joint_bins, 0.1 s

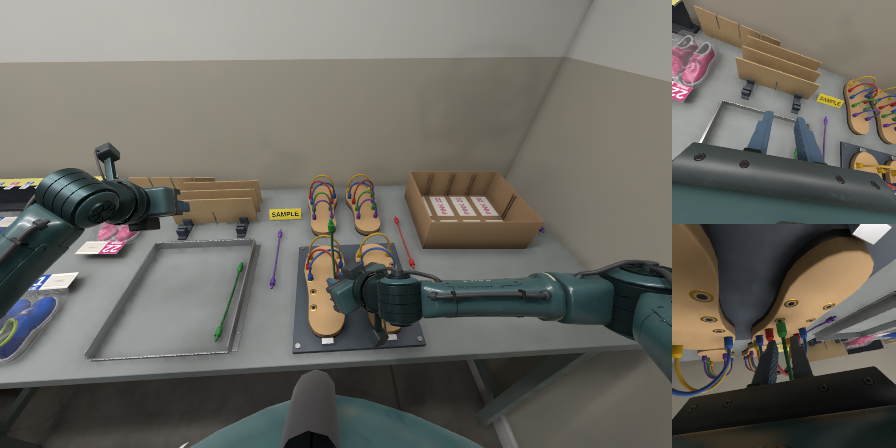R joints 60 39 -92 119 12 -57 69, 461 -32 72, 66 39 -63, -51 86 0, 18. L joints 36 50 -27 113 37 -74 -140, 569 301 205, 75 -2 -66, 3 -100 7, 31. Torso joints 444. Base. Camera 113 -6 540, 75 -5 -66, -7 -100 0

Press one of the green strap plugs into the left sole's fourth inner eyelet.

128 128 128 128 128 128 128 42 128 128 128 128 128 128 128 71 128 128 128 128
